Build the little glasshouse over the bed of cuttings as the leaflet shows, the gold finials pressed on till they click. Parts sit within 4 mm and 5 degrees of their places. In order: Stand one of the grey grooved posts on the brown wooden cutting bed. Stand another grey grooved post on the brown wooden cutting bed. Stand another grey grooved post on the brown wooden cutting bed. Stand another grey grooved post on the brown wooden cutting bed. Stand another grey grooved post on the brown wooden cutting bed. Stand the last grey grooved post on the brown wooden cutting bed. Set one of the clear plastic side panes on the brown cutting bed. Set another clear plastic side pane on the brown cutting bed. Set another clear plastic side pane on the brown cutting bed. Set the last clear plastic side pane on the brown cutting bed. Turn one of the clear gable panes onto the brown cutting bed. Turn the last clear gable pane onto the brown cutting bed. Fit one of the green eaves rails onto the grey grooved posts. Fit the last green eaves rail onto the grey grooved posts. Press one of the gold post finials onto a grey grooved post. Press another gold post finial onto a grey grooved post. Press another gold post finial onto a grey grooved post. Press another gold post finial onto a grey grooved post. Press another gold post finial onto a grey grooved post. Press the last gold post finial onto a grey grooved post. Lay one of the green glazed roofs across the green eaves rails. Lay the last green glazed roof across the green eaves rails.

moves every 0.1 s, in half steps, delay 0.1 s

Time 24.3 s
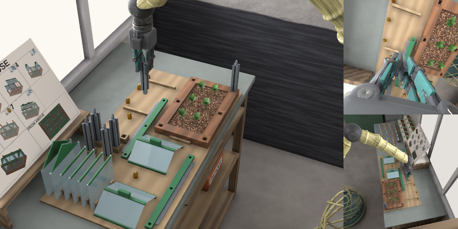C540 R481740601500600499591499458021e557604551

R579496570e539474553
R578496572
R578496572
R580498571
R579500570
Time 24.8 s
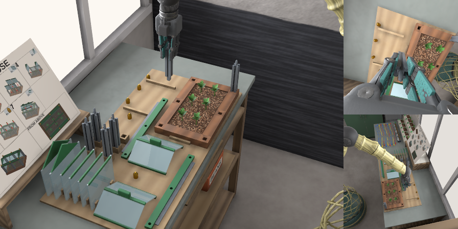C540 R502739621500600499591499458021e568597566

R576506569
R575516567
R564534558
R549548544
R526550524
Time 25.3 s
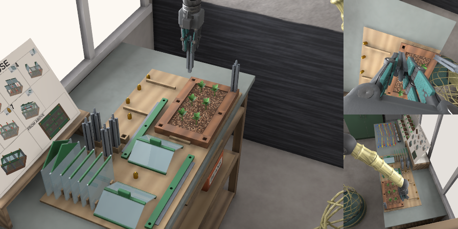C540 R522745638501600498591499458021e576596581

R510542508502500499500
R502522499
hold
hold
hold
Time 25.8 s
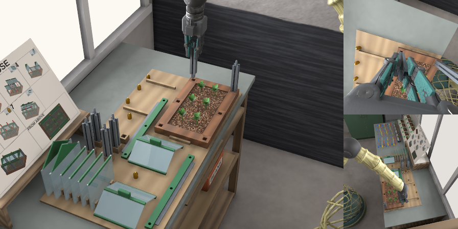C540 R524752640501600499591498458021e574600586

hold
hold
hold
R498498497
hold
hold
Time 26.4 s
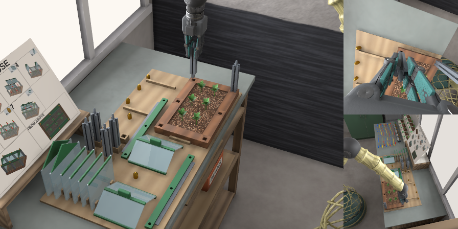C540 R524752640501600499591499458021e574600586

hold
R502500499
R504502499
R506506501
R504508499
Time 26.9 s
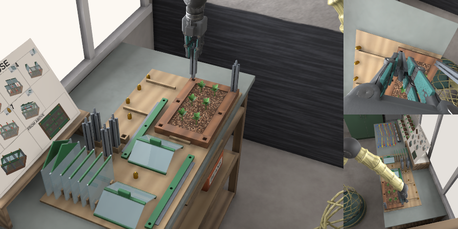C540 R524753640501600499591499458021e574600586

R502510499499500498500
R502510499
R502510499
R502508499
R501508497
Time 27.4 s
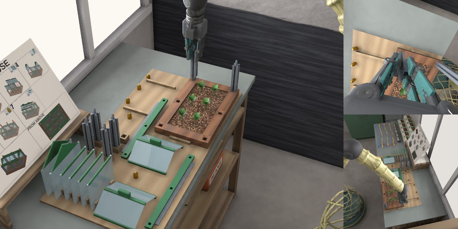C540 R524756640502600498591498458021e573602587

R500508500500500500500e501506512
R500510500
R500510500
R501510497
R501508497
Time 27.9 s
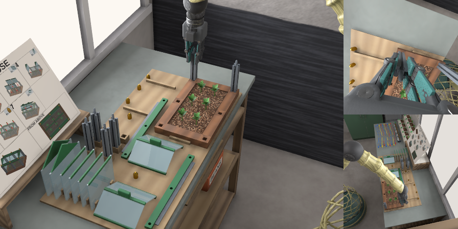C540 R524759640501600498591498458021e573604589

R502508499
hold
R500502500
hold
hold
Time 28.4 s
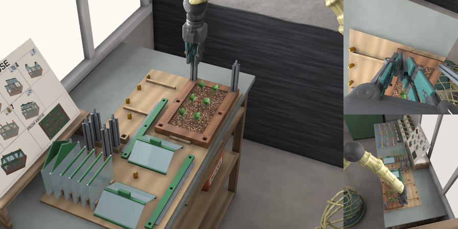C540 R524760640502600498591498458021e572605590

R501502497500500500515
hold
hold
R500498500
hold
